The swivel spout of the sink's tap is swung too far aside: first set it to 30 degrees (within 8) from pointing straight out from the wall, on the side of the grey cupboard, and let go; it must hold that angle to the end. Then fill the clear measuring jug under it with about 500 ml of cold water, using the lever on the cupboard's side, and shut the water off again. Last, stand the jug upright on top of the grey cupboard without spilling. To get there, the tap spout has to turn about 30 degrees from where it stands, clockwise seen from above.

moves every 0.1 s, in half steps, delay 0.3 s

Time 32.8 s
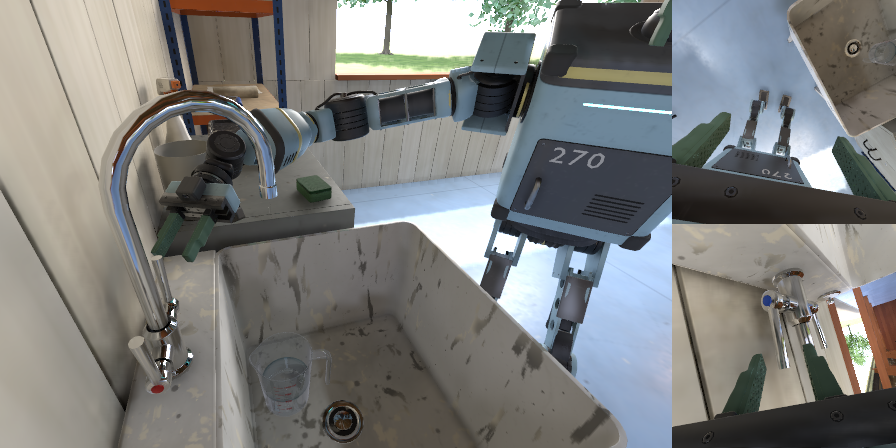C531 R445575350485543411598497482041e509542452 L608501352499600500411499546110e680469333

R567546524522458525500
R557552510524454526500
R552554503525454524500
R549554503524456526503
R549554503524456526500
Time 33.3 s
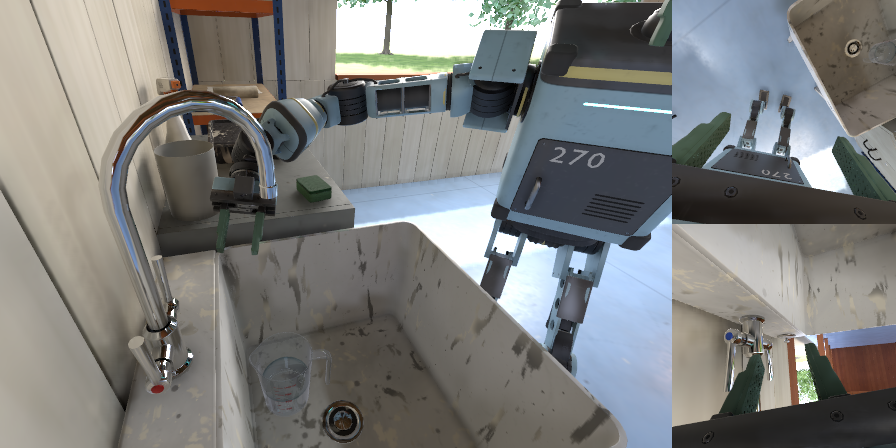C531 R464585360505558419597517518045e510539463 L608501352499600500411499546110e680469333

R548554505524456526505e495502474
R548552505524456526500
R548552505526456527500
R545552506526456527500
R545552506524456526500
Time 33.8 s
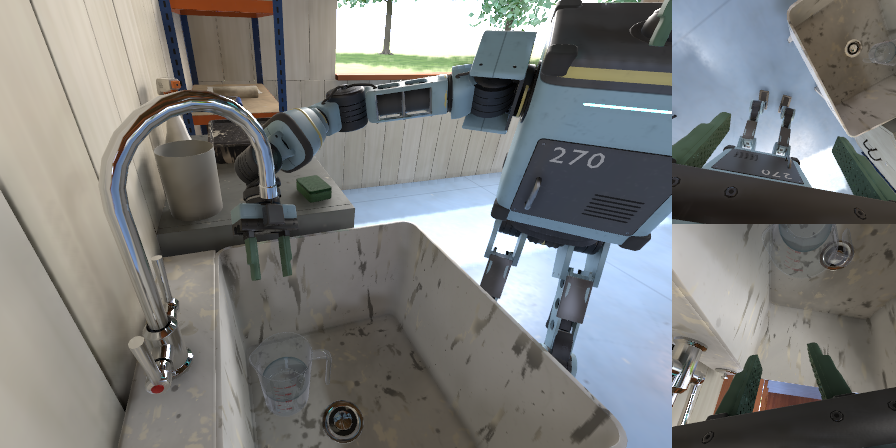C531 R478599361519578440574529560050e510541457 L608501351499600500411499546110e680469333

R544552508525458524500
R543552507525456524503
R540552507524456526500
R538552506524456526500
R530556501522458525500
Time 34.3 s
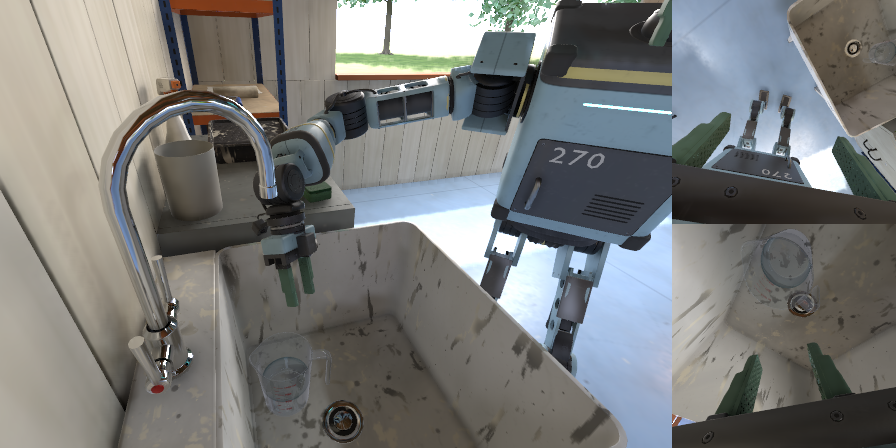C531 R490613363518593468536524590053e510544450 L608501352499600500411499546110e680469333

R518562497522460525500
R508560495520466521500
R498552492516472516500e510516452
R494540494510480511500
R495526497505488508500
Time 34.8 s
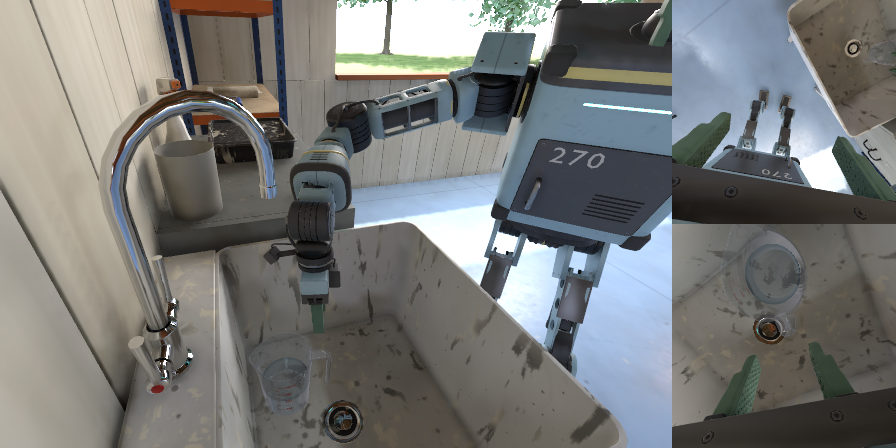C531 R496629363503600493495507600053e512550439 L608501351499600500411499546110e680469333

R496512500
hold
R500500500500500500500
hold
R500502500
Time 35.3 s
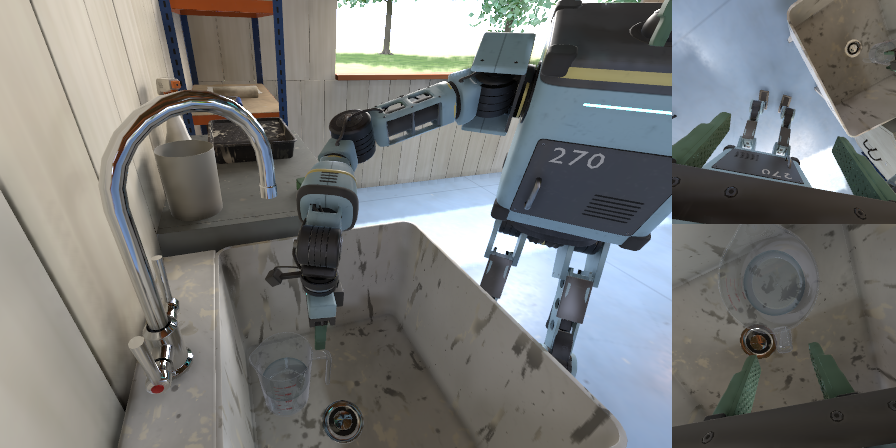C531 R495635363498600498484501599053e513552434 L608501352499600500411499546110e680469333

R500510500501500503500
R499522497500500504500
R498544496499500509500
R498562496497500512500
R496576495496500514500
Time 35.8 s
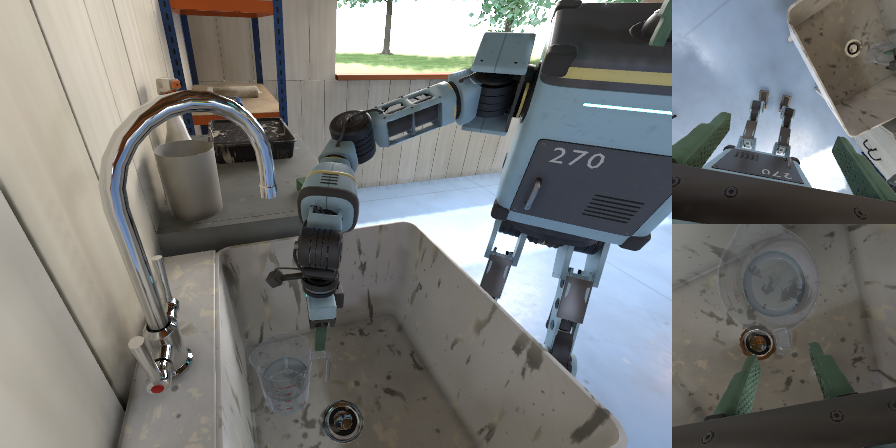C531 R495637362496600499484501599053e513553433 L608501352499600500411499546110e680469333

R491580495497500512497
R490576497498500511500
R489566496
R490546497500500504500
R494528499
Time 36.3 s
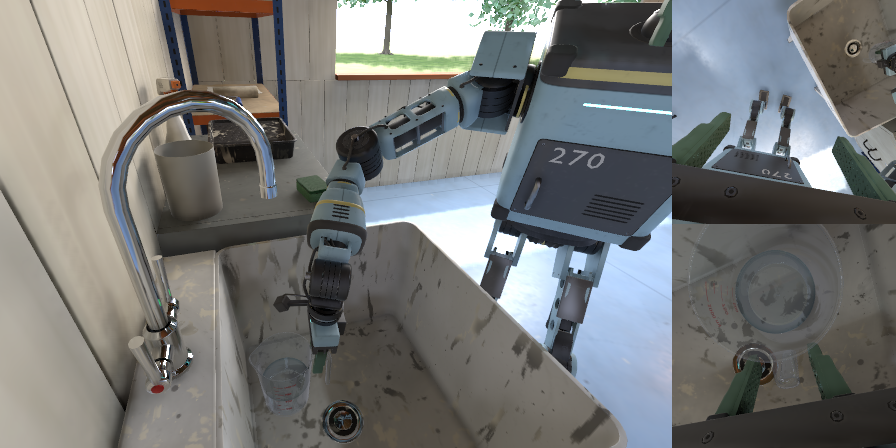C531 R493659361485599497484500599050e519562427 L608501351499600500411499546110e680469333

R497514501499500502500
hold
hold
R500498500500500500460
R500498500500500500460
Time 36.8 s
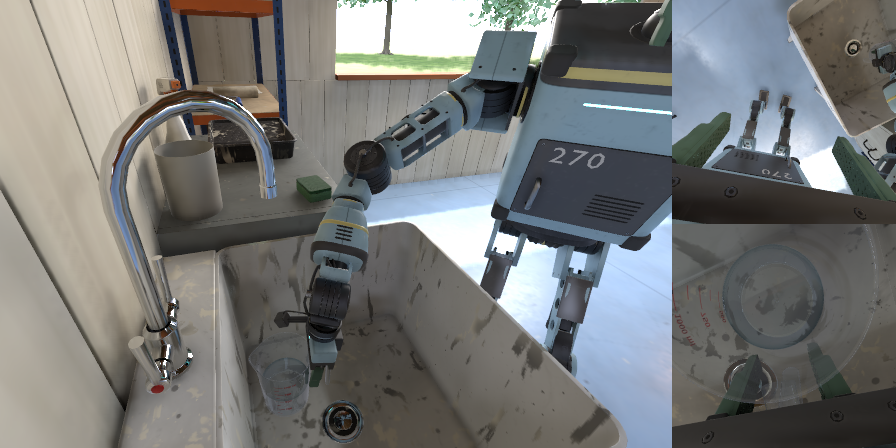C531 R492664361483599497484501599050e522567424 L608501352499600500411499546110e680469333

R499498497500500500460
R498500499500500500468
hold
hold
hold
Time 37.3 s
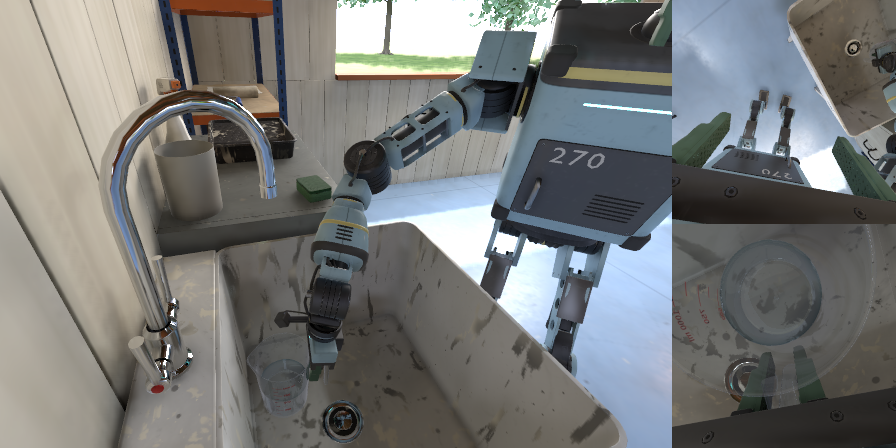C531 R493664361483599497484500599022e522567424 L608501351499600500411499546110e680469333

hold
R500488500
R502472501e483478513
R503442502e473462526
R511420509e467452541
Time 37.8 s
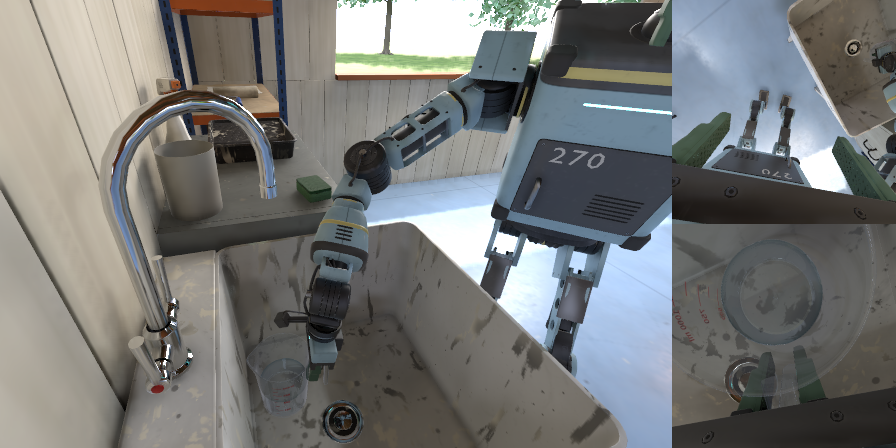C531 R493664362484599497484500599022e522566424 L608501351499600500411499546110e680469333

R522402518
R535402528
R540400531
R545404534
R545404534
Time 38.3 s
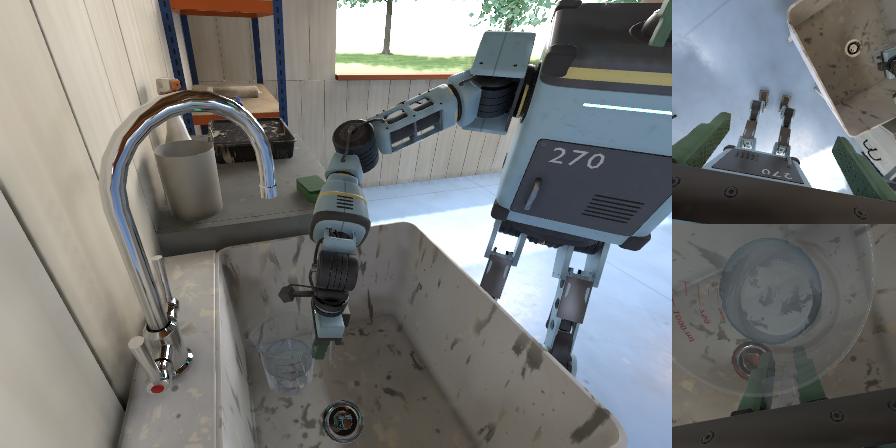C531 R497643365484599497484501599022e513554436 L608501351499600500411499546110e680469333

R544404535
R543402537501498503500
R539400537
R531398537499498502500
R526398539
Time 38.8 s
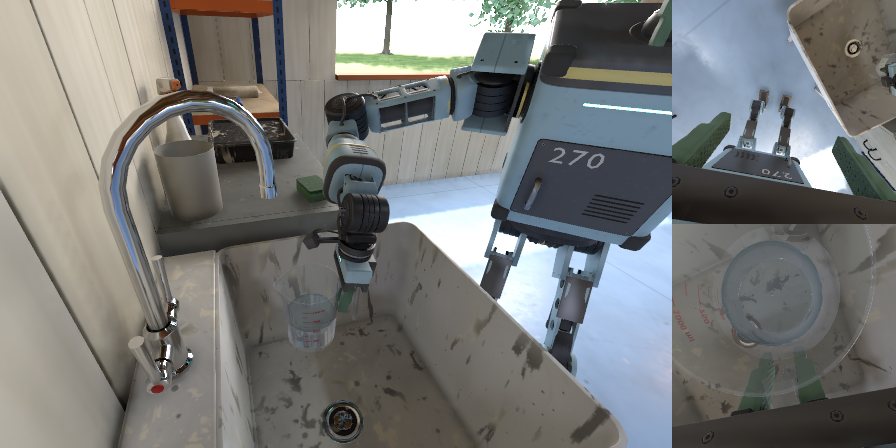C531 R509618374484599497484500599022e509543450 L608501351499600500411499546110e680469333

R519398542
R512396542
R503396541
R498398543500498504500
R492400549
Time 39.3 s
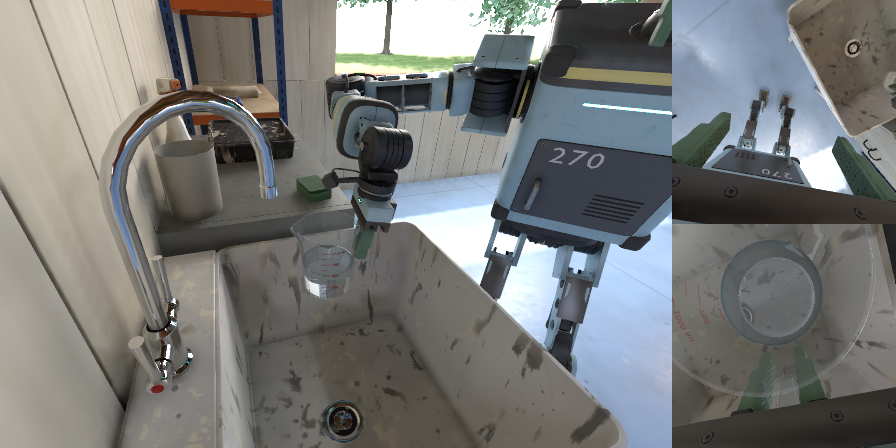C531 R516589386485599497483501599022e509533463 L608501351499600500411499546110e680469333

R485404556
R476418567
R466432577
R458452587e540484586
R450470592
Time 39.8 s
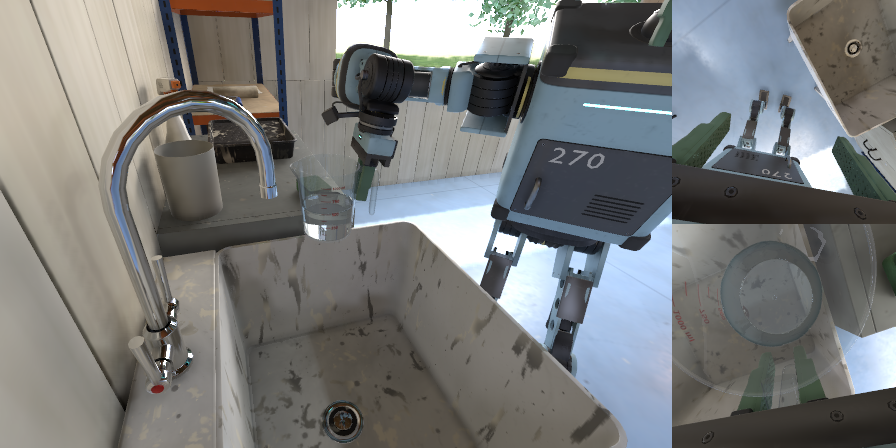C531 R513567399484599496483501598022e513525478 L608501351499600500411499546110e680469333

R448486592499498502500
R445494593
R446496591500500504500
R446496591
R446496591e550498548
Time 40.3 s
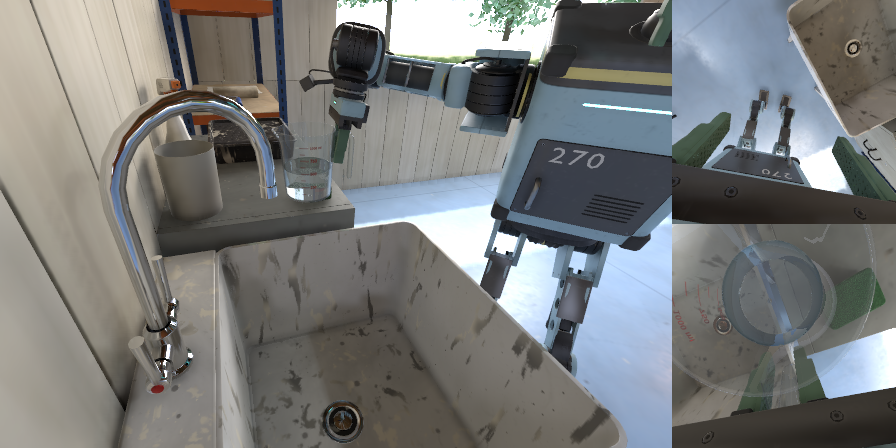C531 R499561424485599496481501598022e527521500 L608501352499600500411499546110e680469333

R445496593e546502541
R445496593e541502533
R445494593e535500528
R446494591
R446498587
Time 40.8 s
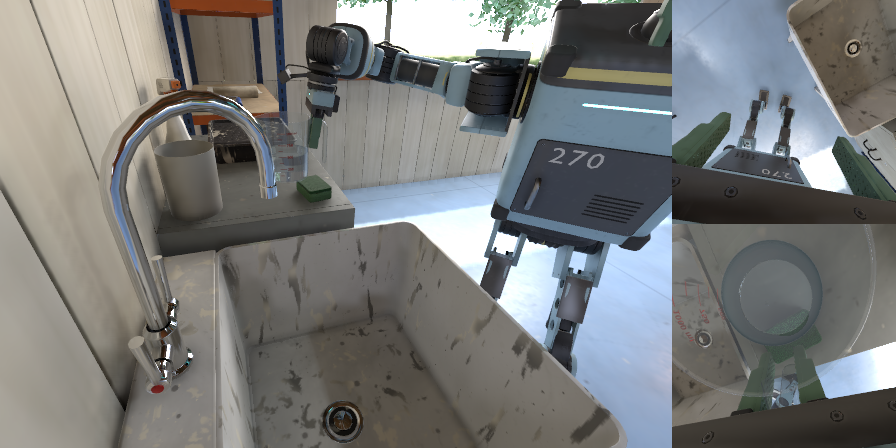C531 R485561450484599496482501598022e540520513 L608501352499600500411499546110e680469333

R457520572
R469540552
R485554526e509516508
R496556507
R502544497
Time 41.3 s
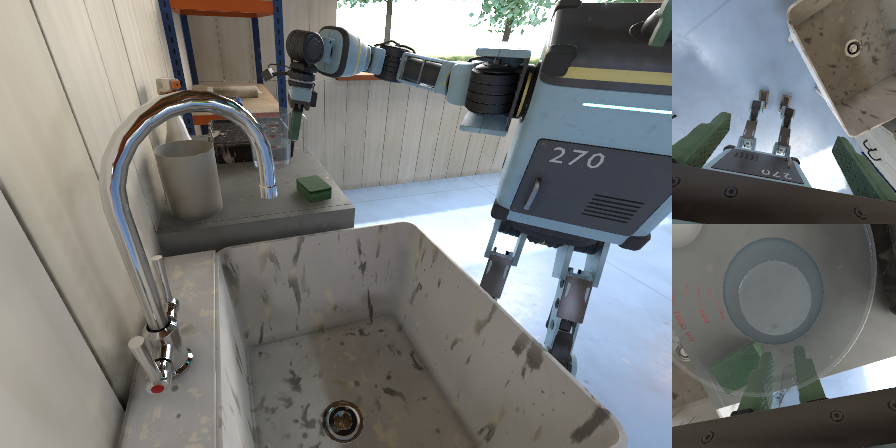C531 R472568472484599497482500598022e545520516 L608501352499600500411499546110e680469333

R502530497499498502522
R501512498
hold
hold
hold
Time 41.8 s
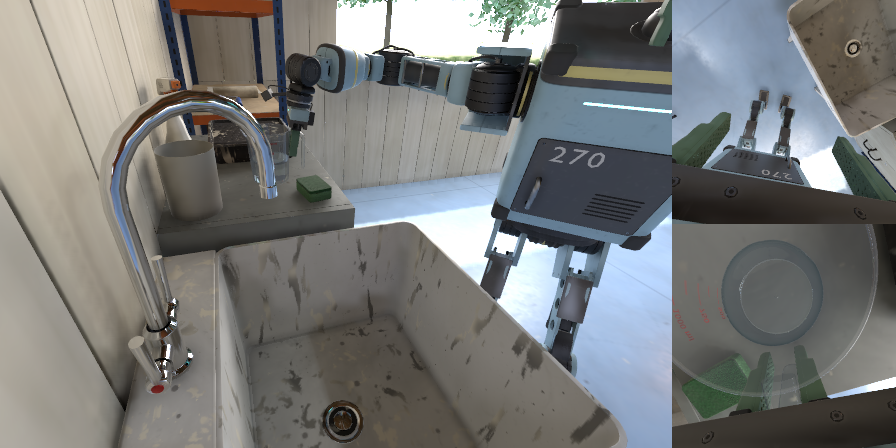C531 R472576472484599496481500598038e545522517 L609501351499600500411499546110e680469333

hold
R503486499
R504470500500500500509
R510442503
R519420504500500500514e510492506
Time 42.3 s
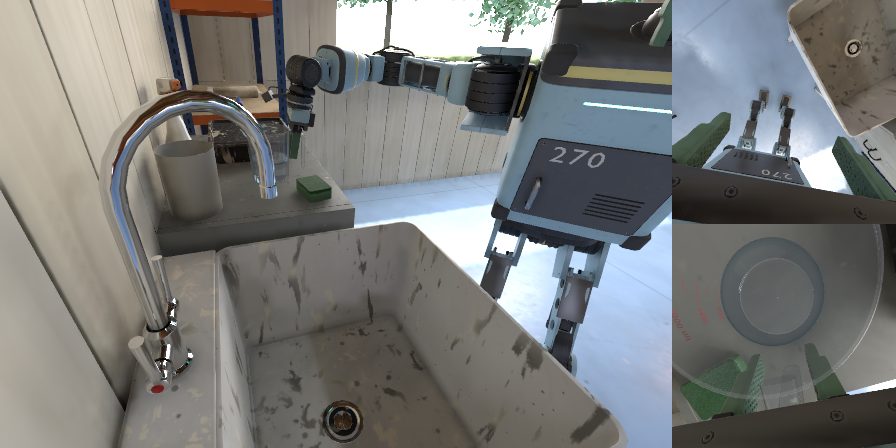C531 R472576472483598496481501598044e546522517 L608501351499600500411499546110e680469333

R539410497
R556416491
R571434486
R577456483
R562474486e525500513
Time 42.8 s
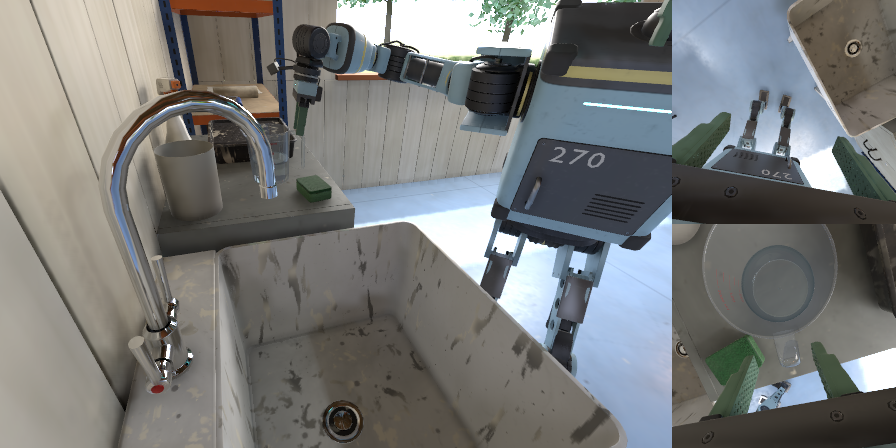C531 R482554471483598496481501598058e550519519 L608501352499600500411499546110e680469333

R540486491e513504505
R517496494
R505500499501500498500
hold
hold
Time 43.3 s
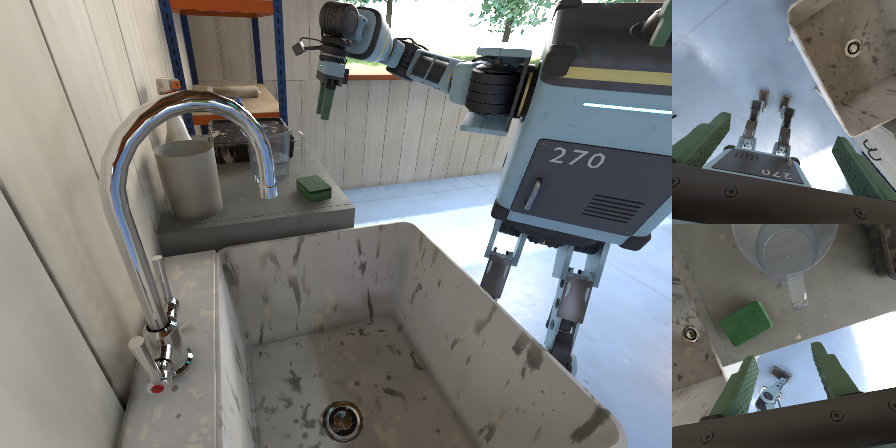C531 R493548468483598496481501598058e556518522 L608501351499600500411499546110e680469333

hold
hold
hold
hold
hold
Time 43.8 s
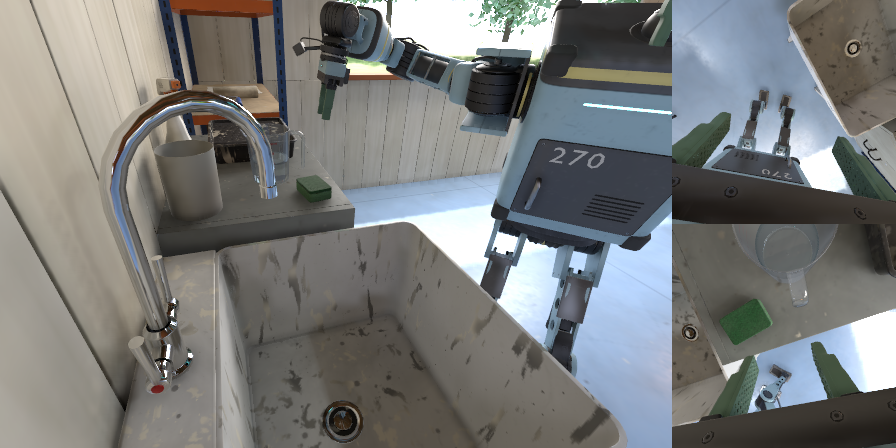C531 R494548468483599496481501598058e555518522 L608501352499600500411499546110e680469333

hold
hold
hold
hold
hold
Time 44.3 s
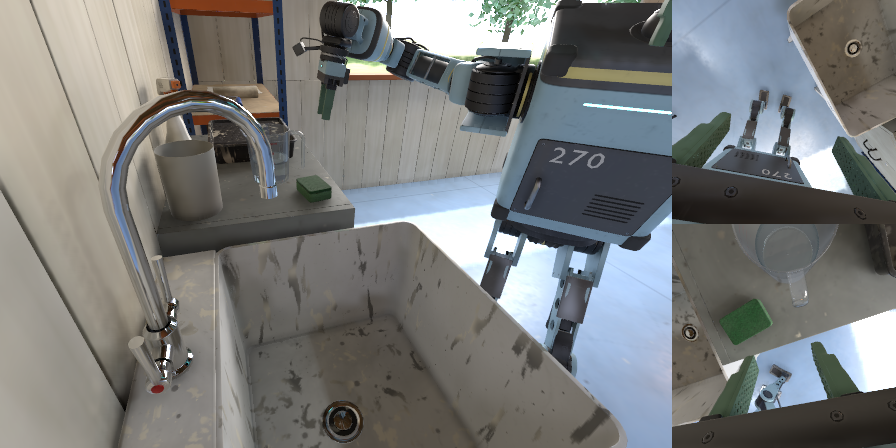C531 R494548468483599496481501598058e555518522 L608501352499600500411499546110e680469333

hold
hold
hold
hold
hold
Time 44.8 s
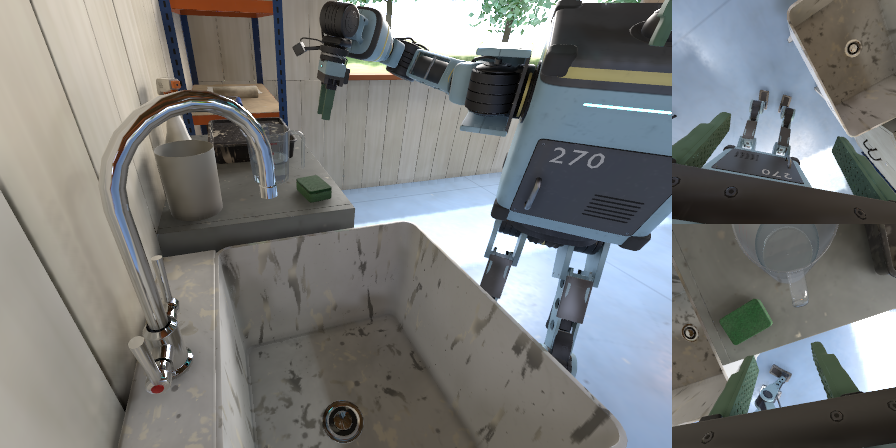C531 R494548468483599496481501598058e555518522 L608501352499600500411499546110e680469333

done
